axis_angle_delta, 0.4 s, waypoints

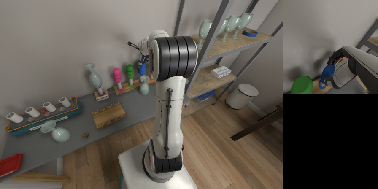R 729 -225 230, 27 16 -95, 63 -77 5, 53, tips 20 27 177, 34 98 177, 9 106 179, -15 61 79, -31 59 73. Base. Camera 11 122 763, 58 -28 -76, -44 -90 0

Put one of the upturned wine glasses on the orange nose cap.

position: 0.0 0.0 0.6; rotation: 0.53 0.85 -0.08 0.2; gripper: 7.3; thumb: 0.1 -0.9 0.0; index: -0.1 1.5 0.1; middle: 0.0 0.7 -0.1; ring: 0.0 -0.4 1.1; little: 0.2 -0.4 1.0
base: 0.0 0.0 0.0
